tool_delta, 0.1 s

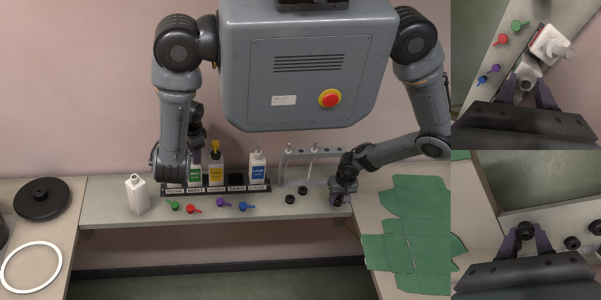R 423 1297 1064, -1 100 9, -100 0 -7, 35. L -105 1154 1146, 0 100 -1, -46 0 89, 41. Base. Camera 1336, 1 70 71, 100 -1 0

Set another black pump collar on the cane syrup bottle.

R540508467500500500465 L509494468499501496506 B500500500
